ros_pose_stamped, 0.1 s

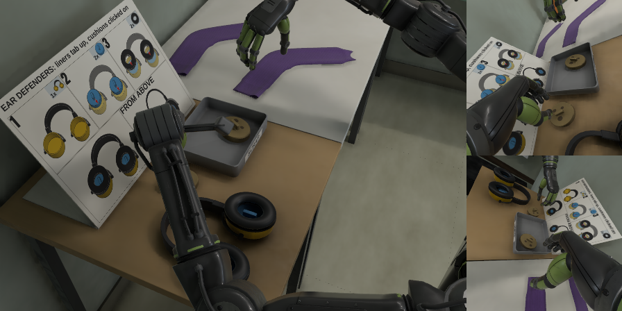R 631 -141 161, -1 0 -100, 26 97 -1, 80, tips 15 -1 125, 21 94 126, 4 94 125, -13 95 121, -28 96 107. L 623 172 100, 8 -7 -99, -70 70 -11, 21, tips 15 -29 125, 21 -65 126, 4 -65 125, -13 -65 122, -28 -68 109. Camera 135 601 760, 43 -54 -72, -78 -63 1
right_pose: {position: {x: 0.6309, y: -0.1409, z: 0.1613}, orientation: {x: -0.132, y: -0.991, z: 0.002, w: 0.003}}
right_gripper: {position: 0.0799}
right_thumb: {thumb_x: 0.0151, thumb_y: -0.0006, thumb_z: 0.1245}
right_index: {index_x: 0.0211, index_y: 0.0944, index_z: 0.1258}
right_middle: {middle_x: 0.0042, middle_y: 0.0942, middle_z: 0.1251}
right_ring: {ring_x: -0.0125, ring_y: 0.0946, ring_z: 0.1213}
right_little: {little_x: -0.0279, little_y: 0.0960, little_z: 0.1066}
left_pose: {position: {x: 0.6234, y: 0.1718, z: 0.1004}, orientation: {x: -0.383, y: 0.922, z: -0.050, w: 0.022}}
left_gripper: {position: 0.0206}
left_thumb: {thumb_x: 0.0152, thumb_y: -0.0291, thumb_z: 0.1246}
left_index: {index_x: 0.0212, index_y: -0.0648, index_z: 0.1255}
left_middle: {middle_x: 0.0039, middle_y: -0.0646, middle_z: 0.1253}
left_ring: {ring_x: -0.0126, ring_y: -0.0651, ring_z: 0.1217}
left_little: {little_x: -0.0280, little_y: -0.0675, little_z: 0.1094}

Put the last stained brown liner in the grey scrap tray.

right_pose: {position: {x: 0.6304, y: -0.1397, z: 0.1613}, orientation: {x: -0.132, y: -0.991, z: 0.002, w: 0.003}}
right_gripper: {position: 0.0800}
right_thumb: {thumb_x: 0.0152, thumb_y: 0.0000, thumb_z: 0.1243}
right_index: {index_x: 0.0211, index_y: 0.0946, index_z: 0.1258}
right_middle: {middle_x: 0.0042, middle_y: 0.0938, middle_z: 0.1253}
right_ring: {ring_x: -0.0125, ring_y: 0.0947, ring_z: 0.1212}
right_little: {little_x: -0.0278, little_y: 0.0962, little_z: 0.1066}
left_pose: {position: {x: 0.6232, y: 0.1717, z: 0.1005}, orientation: {x: -0.383, y: 0.922, z: -0.050, w: 0.022}}
left_gripper: {position: 0.0210}
left_thumb: {thumb_x: 0.0149, thumb_y: -0.0282, thumb_z: 0.1249}
left_index: {index_x: 0.0212, index_y: -0.0650, index_z: 0.1256}
left_middle: {middle_x: 0.0039, middle_y: -0.0648, middle_z: 0.1253}
left_little: {little_x: -0.0279, little_y: -0.0678, little_z: 0.1094}
